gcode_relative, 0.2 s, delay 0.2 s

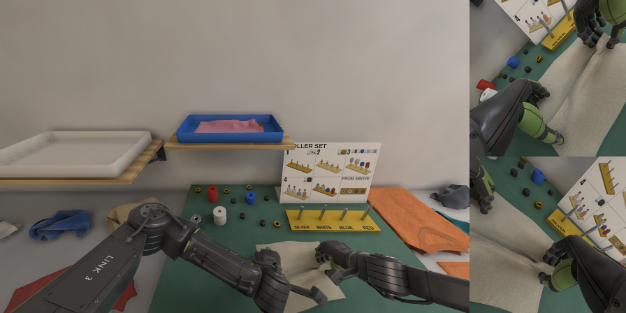R 385 -300 15, 2 1 -100, 99 15 2, 23, tips 15 29 124, 21 68 126, 4 66 126, -13 66 122, -28 68 109. L 354 -112 14, 2 -1 -100, -98 21 -2, 82, tips 14 5 125, 21 -89 126, 4 -95 125, -13 -93 122, -28 -94 107. Base. Head 0 32. Camera 110 0 612, 85 0 -52, 0 -100 0

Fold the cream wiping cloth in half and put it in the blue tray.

T1 G91 G1 X0.0 Y0.0 Z0.0 A0.0 B0.0 C0.0 S0.0
T1 M100 (thumb) 1.0 11.7 -4.7
T1 M100 (index) -1.0 -6.2 -1.3
T1 M100 (middle) 0.5 -3.5 -1.0
T1 M100 (ring) 0.0 -1.0 0.1
T2 G91 G1 X-0.4 Y0.0 Z0.1 A0.0 B0.0 C0.0 S67.4
T2 M100 (thumb) 0.7 5.4 0.0
T2 M100 (index) -0.1 -2.0 0.0
